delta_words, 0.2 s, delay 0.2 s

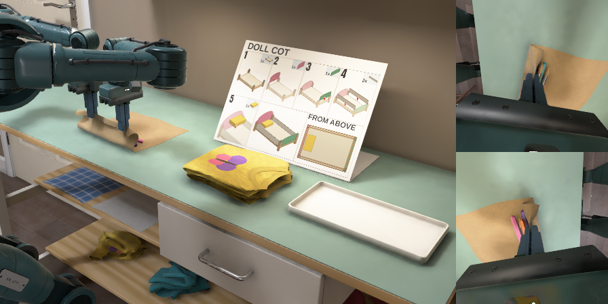R -279 506 1279, -1 100 -1, -64 -1 -77, 2. L -388 505 1374, 0 100 1, 64 0 77, 2. Base. Camera 568, 1 41 91, 100 -1 0

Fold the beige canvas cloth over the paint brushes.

R right 30 down 16 away 36 tipaway 0 close 2 L right 31 down 18 away 38 tipaway 0 close 2 B500500500
